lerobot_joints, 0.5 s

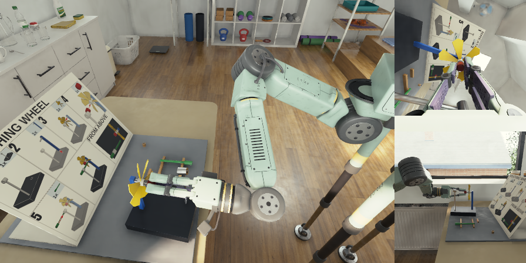R joints -13 116 -109 118 -155 104 9, 628 467 979, 96 28 0, -9 33 94, 16. Torso joints 569. Base. Camera 401 677 1405, 36 -65 -67, -88 -47 -1
{"j1.pos": -13.2, "j2.pos": 116.3, "j3.pos": -108.7, "j4.pos": 117.8, "j5.pos": -155.4, "j6.pos": 104.4, "j7.pos": 8.6, "grip.pos": 13, "t1.pos": 568.9, "forward.pos": 0.0, "left.pos": 0.0, "turn_left.pos": 0.0}

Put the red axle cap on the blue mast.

{"j1.pos": -12.8, "j2.pos": 116.2, "j3.pos": -109.1, "j4.pos": 116.6, "j5.pos": -155.9, "j6.pos": 102.8, "j7.pos": 8.4, "grip.pos": 22, "t1.pos": 568.9, "forward.pos": -0.2, "left.pos": -0.1, "turn_left.pos": 0.0}
